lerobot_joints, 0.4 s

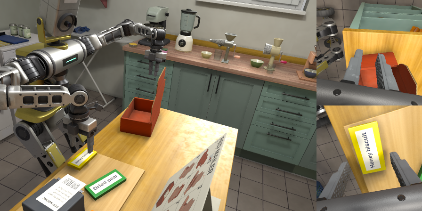R joints 122 75 -123 122 -85 84 142, 357 -321 76, 2 0 -100, 99 -13 2, 68. L joints 124 58 -113 99 -66 88 -67, 439 273 181, 0 -14 -99, 97 -26 4, 24. Torso joints 379. Base. Camera 773 -940 648, -20 86 -47, 96 28 10
{"right_j1.pos": 121.7, "right_j2.pos": 75.3, "right_j3.pos": -123.0, "right_j4.pos": 122.0, "right_j5.pos": -85.3, "right_j6.pos": 83.5, "right_j7.pos": 141.9, "right_grip.pos": 62, "left_j1.pos": 123.6, "left_j2.pos": 57.6, "left_j3.pos": -112.8, "left_j4.pos": 98.5, "left_j5.pos": -65.7, "left_j6.pos": 88.5, "left_j7.pos": -66.9, "left_grip.pos": 22, "t1.pos": 379.3, "forward.pos": 0.0, "left.pos": 0.0, "turn_left.pos": 0.0}

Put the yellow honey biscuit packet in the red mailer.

{"right_j1.pos": 119.5, "right_j2.pos": 75.2, "right_j3.pos": -123.8, "right_j4.pos": 122.0, "right_j5.pos": -87.3, "right_j6.pos": 81.2, "right_j7.pos": 142.2, "right_grip.pos": 62, "left_j1.pos": 123.6, "left_j2.pos": 57.6, "left_j3.pos": -112.8, "left_j4.pos": 98.5, "left_j5.pos": -65.8, "left_j6.pos": 88.5, "left_j7.pos": -67.0, "left_grip.pos": 22, "t1.pos": 379.2, "forward.pos": 0.1, "left.pos": 0.0, "turn_left.pos": 0.0}
